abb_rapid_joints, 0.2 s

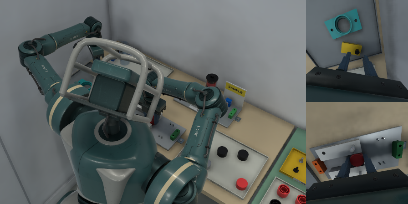R joints 102 -18 -112 76 -72 69 -98, 365 162 36, 0 -1 -100, 11 -99 1, 38. L joints 112 81 -119 84 -87 84 -22, 412 545 76, -1 2 -100, 41 91 1, 38. Torso joints 373. Base. Camera -383 -516 1192, 51 46 -72, 68 -74 1
T_ROB_R: MoveAbsJ [101.8,-18.0,-112.5,75.7,-71.7,68.9,-98.1], vmax, fine, tool0;
T_ROB_R: g_MoveTo 38.0;
T_ROB_L: MoveAbsJ [112.4,81.1,-118.6,84.3,-86.8,84.3,-22.1], vmax, fine, tool0;
T_ROB_L: g_MoveTo 37.8;
Set_torso [372.8];
Set_base [0.0,0.0,0.0];

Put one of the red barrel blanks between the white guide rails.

T_ROB_R: MoveAbsJ [101.2,-18.2,-112.9,75.5,-72.1,68.4,-98.1], vmax, fine, tool0;
T_ROB_R: g_MoveTo 29.2;
